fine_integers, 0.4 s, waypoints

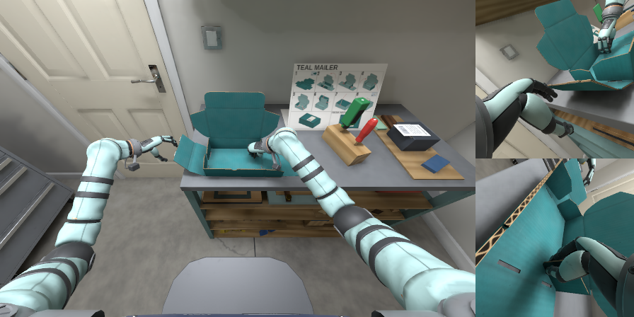R 561 -75 18, 33 -10 -94, 36 93 3, 0, tips 12 34 103, 18 43 105, 4 43 104. L 534 273 68, 21 -37 -90, -78 49 -38, 58, tips 13 -5 105, 18 -75 106, 4 -75 105. Base. Head 0 46. Camera 112 1 546, 63 0 -77, 0 -100 0
56067,-7496,1812,5178,27377,-545,0,1212,3439,10334,1778,4339,10495,383,4290,10376,53413,27329,6847,-14236,27035,-6855,5766,1267,-457,10472,1774,-7468,10551,363,-7498,10497,0,0,0,14,8028

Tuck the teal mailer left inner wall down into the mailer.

56215,-7672,386,5142,27478,-674,0,1855,6900,8078,1488,1858,8935,423,3228,9802,53889,23183,8225,-12836,27097,-7632,5951,1267,-340,10468,1772,-7587,10544,361,-7542,10498,1,1,-1,29,8028
